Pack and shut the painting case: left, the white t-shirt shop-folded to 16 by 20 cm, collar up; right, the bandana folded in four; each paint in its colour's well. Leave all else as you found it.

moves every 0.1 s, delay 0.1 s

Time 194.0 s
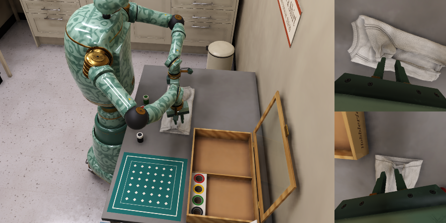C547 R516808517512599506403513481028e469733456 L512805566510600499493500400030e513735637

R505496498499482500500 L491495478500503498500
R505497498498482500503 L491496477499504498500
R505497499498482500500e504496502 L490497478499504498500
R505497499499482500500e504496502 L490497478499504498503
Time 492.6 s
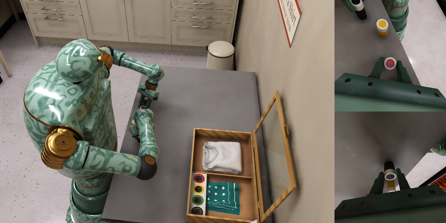C547 R464812500484594531411500454033e477752411 L464813546464585461427500568035e417753592

hold
R499500499500500500496 L500499500500500500496
hold
R500497500500500500496 L499496500500500500496
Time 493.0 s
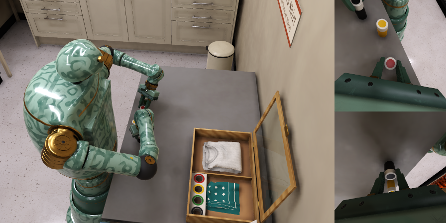C547 R464812500484594531411500454030e477752411 L464813546464585461427500568031e417753592

R500492500 L499491499
R500485500 L500485499
R501480499 L501479498
R502477496500501500500 L502476496500499500500
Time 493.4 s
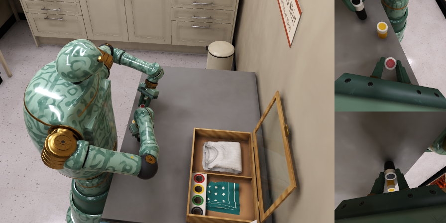C547 R464809500484594531411500454030e478750411 L464810546464585461426500568031e418750594

R504476493500502500500 L505475492500497500505
R508475486500504500500 L511474483500496500500
R516474475500506500500 L519473470500494500500e530488505
R522476466500507500500 L524476462500493500500e539491502
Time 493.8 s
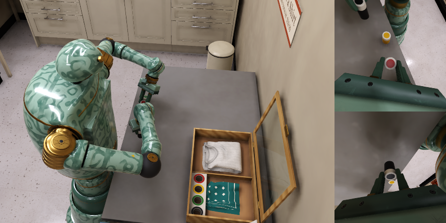C547 R466798497486594531410500457030e482743407 L467799542466585460424500565031e422743597

R524482462500507500500 L525482460499493500500e539504495
R524487462499506500500 L526487459499493500500e536520487
R523490462499506500500 L526490458499493500500e536529480
R524492462500506500500 L527492458499493500500e536530475
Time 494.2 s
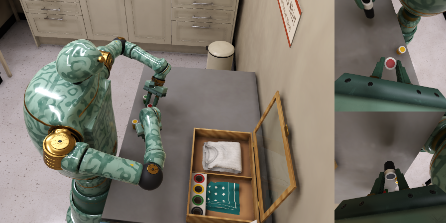C547 R476790481489594533406501466030e483736390 L477791525470585457418499557031e438745595

R525494461500506501500 L528494456499493499500e537529471
R526494460500507501500 L528494456500494499500e537525468
R526495460500507500500 L528495456500494500500e537521466
R526496460500506499500 L528496455500493499500e535517464
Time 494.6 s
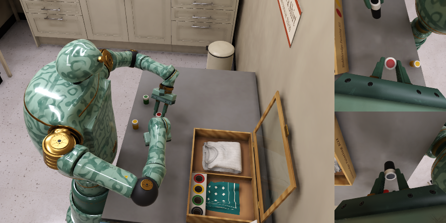C547 R488787464491594534403500476030e478733373 L489788507474585454413499549031e455757583

R526497460500506500500 L527497455499493499500e532515463
R526498460500506500500 L527497456499494499500e530512462
R525498461500506500500 L527498457500494500500e528509460
R525499459499507500500 L528499456500493500500
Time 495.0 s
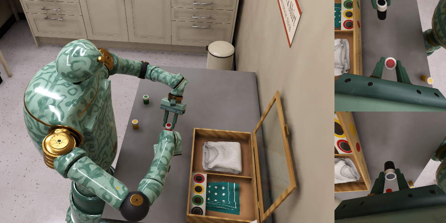C547 R499786446495594535401500485030e472731360 L501787487478585452409500541031e469763567

R526500457499508499500 L528501453500492499500
R527500457500508499500 L528502452500492499500
R527501456500507500500 L529502452499492499500
R527502456500507500500 L529502452499492499500e514502451
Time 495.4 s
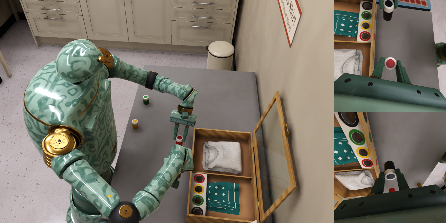C547 R511786427499594534400500496030e465730352 L513787467483585451405499531031e480764548

R527502457500508499500 L528504453500492499500
R524503460500508499500 L526505457500492499500
R522504466500507500500 L524505462499492499500
R519508473499506500500 L521509469499493499500
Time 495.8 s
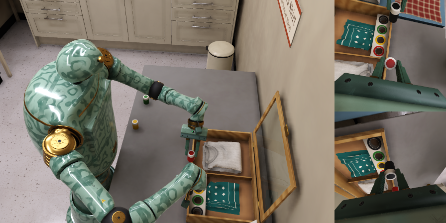C547 R523787409503594535400500507030e461730348 L525788447489585449402499520031e486763528

R515515480 L518515476
R511520486499502499500 L513520484500498499500
R506522493500501499500 L507523492
R502520498 L502523497
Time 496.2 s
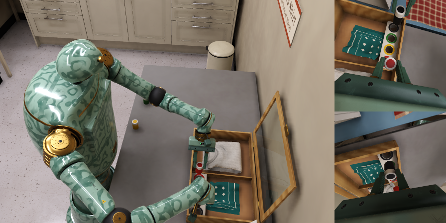C547 R529793399504594534401500513030e461733349 L533794436492585448401499514031e487761515

R500515500 L500519500
R500509500 L499511500
L499505500
hold
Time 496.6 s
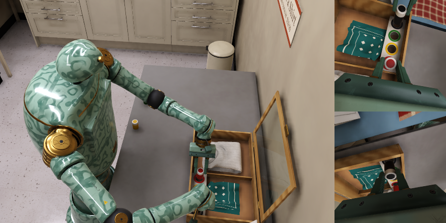C547 R530801398505594534401500513030e461736350 L534802435493585448401500513031e485763514

hold
hold
R499501500 L499500500
R498503499 L499502500
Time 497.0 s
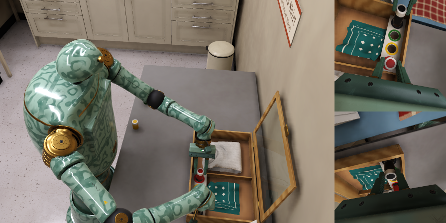C547 R530801398505594534401500513030e461737350 L534802435493585448401500513031e485763514

R498504498 L498503500
R499504498 L498504500
R499504498 L499504500
R499505499 L499504500
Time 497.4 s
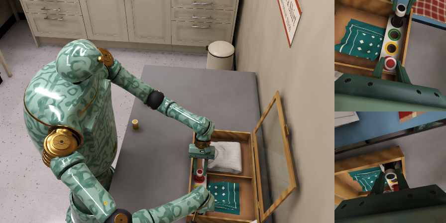C547 R530803397505594534401500513030e461737350 L534804435493585448401500513031e485764514

R499505499 L499504500
R499505500 L500505500
R499505500 L500505500
R500505500 L499504501
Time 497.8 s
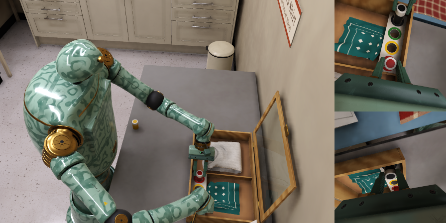C547 R530805397505594534401500513030e461739350 L534806435493585448401500513031e484764513

R500505500 L499504501
R499505501 L500505500
R499505501 L500505500
R499505500 L499505500
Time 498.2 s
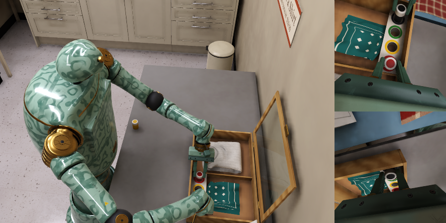C547 R530808397505594534401500513030e461740351 L534809435493585448401500513031e484765513

R500505500 L499505501
R500505500 L500504501
R500504500 L500504500
R499504500 L500505500
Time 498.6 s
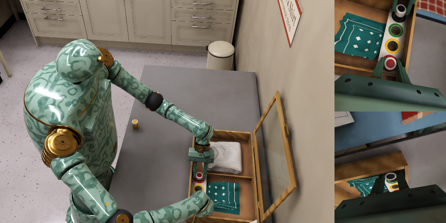C547 R530810397505594534401500513030e461741352 L534811435493585448401500513031e483765513

R499499500 L499499501
hold
hold
L500499500
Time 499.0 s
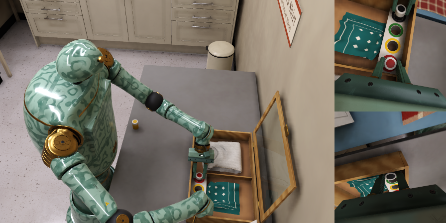C547 R530810397505594534401500513030e461741352 L533811435493585448401500513031e483766513

hold
hold
R500500500500500500510 L500500500500500500510
R500500500500500500505 L499499500500500500505
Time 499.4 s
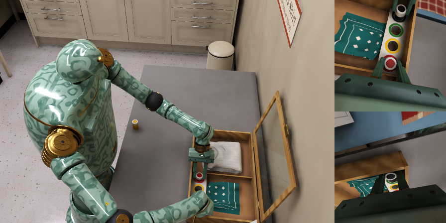C547 R530810397505594534401500513030e461741352 L534811435493585448401500513031e483765512

L499499500
hold
hold
hold
R500494500 L500496500
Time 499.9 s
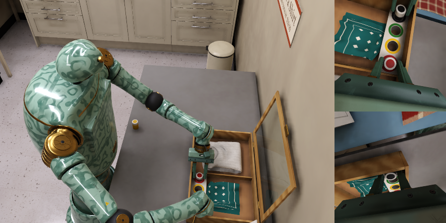C547 R530811397505594534401500513035e461741352 L534811435493585448401500513036e483765512

R500488500 L501492501
R500482500 L501488501
R499477500 L500485502
R499471500 L499480503
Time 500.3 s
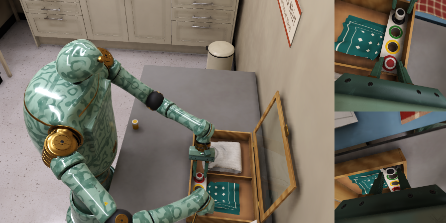C547 R530805397505594534401500513035e461739351 L534807435493585448401500513036e484765513

R499466500499500499503 L498476505500500500503
R498466499497498498500 L496474508
R498470498495495496500 L494475512
R499475498492492493500 L490483515500503500500
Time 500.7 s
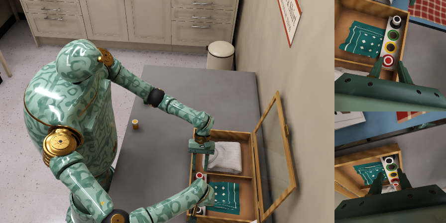C547 R529791397507595531401503511038e460733348 L533797438493585448401500513039e486763517

R500478498490490490504 L487491518500505500500
R501481497489490489500 L483495521500506500500
R500483497488490489500 L480495523500506501503
R500485497488489490500 L476496525500507501500
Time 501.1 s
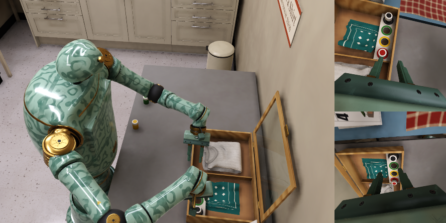C547 R530782395518597518402519496042e459728345 L527793447490585449402501520040e485765525

R501486497489489490504 L474497528500507500500
R501487497489490489500 L472498529500506500500
R501488496488490489500 L470498530500506501500
R501488496488490489500 L469498530500507501500e485504532
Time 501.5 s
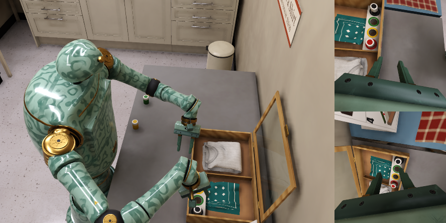C547 R530776394532595505408532476046e457725343 L515792459486585450404501529042e481767539

R502488497488490489504 L469498530500507501503e483503531
R502487497489490490500 L469499529500507501500
R502486497489489490500 L470499529500506501500
R502485497488489490500 L472499529500506501500
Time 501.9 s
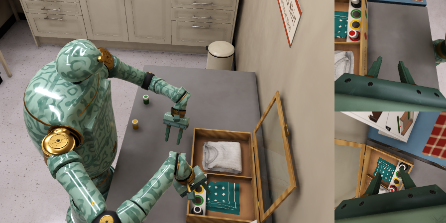C547 R531770392547588495420540456050e455724342 L502791472481585451407500538045e474768553

R502484496488489490505 L472500528500507501500
R503484496488488491500 L473501528500507500500
R503484496488488491503 L473501528500507500503e478496526
R503484496488489491500 L473502527500507501500
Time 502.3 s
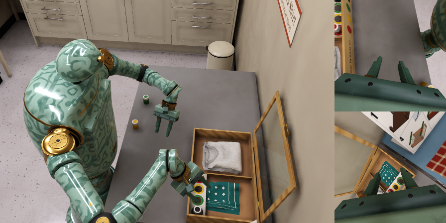C547 R532763391560579488435540435058e453723340 L490791484476585453411501546045e466766567

R504485496488489491503 L473503527500507501500
R505485497488489491500e494495495 L474503528500506500500
R505485497488488491500 L474503528500506500500
R505484497488488491500 L473504528500507501500
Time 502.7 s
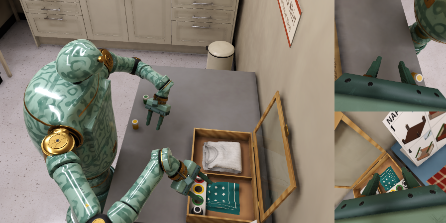C547 R534756389573567486453534419061e451722338 L479792497472585456416501554048e456762578

R505484497488489491505 L473505527500507501503
R505485497487489491500 L474506526500506500500e473484520
R505485497487490491500 L475507525500506500500
R505486498488492491500 L477507523501506500500
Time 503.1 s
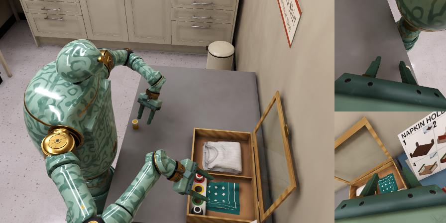C547 R537750388583554488471522407066e447721336 L468795508468585458422501562051e444755588

R506487498488494492500 L480506520501506500500
R505489498489495493500 L483507517500504501500
R505490499491495493503 L485509514500502501500
R504492499493496494500 L487510512
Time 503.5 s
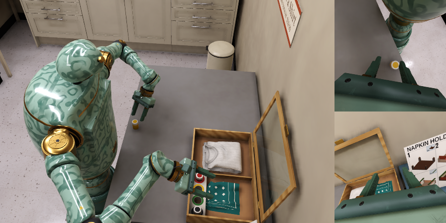C547 R539744387590542487482508402066e446721335 L459798517464585461426500567051e435747595

R503493499494497495500 L490510509
R502495500495498497500 L493508507e489498502
R501497500496499498500 L495506505e492499501
R501497500 L496503503e496499500
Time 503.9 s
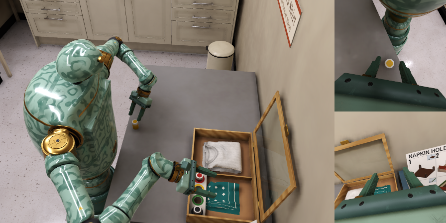C547 R540742387593535487486501401069e445721335 L455802520464585461426500568051e430743597

R500499500
L500500500
hold
hold
L500502499
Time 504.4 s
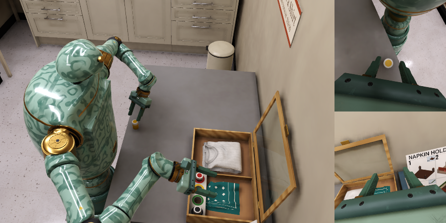C547 R541741387593534487486500401069e445721335 L455803521464585461426500568051e429743597

L500505499
L500509499
L499511499
L500511500
